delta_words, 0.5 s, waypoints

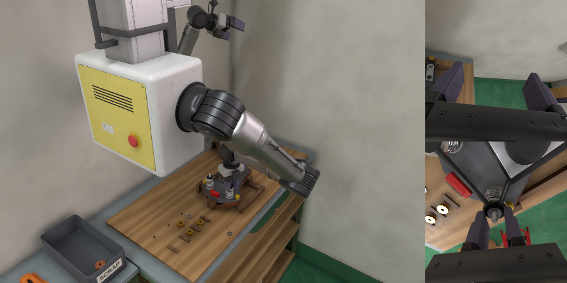R 66 832 1054, 0 100 0, 89 0 46, 27. L 85 281 1381, 84 39 39, 54 -49 -68, 94. Base. Camera 972, -1 51 86, 100 1 0

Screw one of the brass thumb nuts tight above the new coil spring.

R left 5 up 45 near 4 ccw 8 open 15
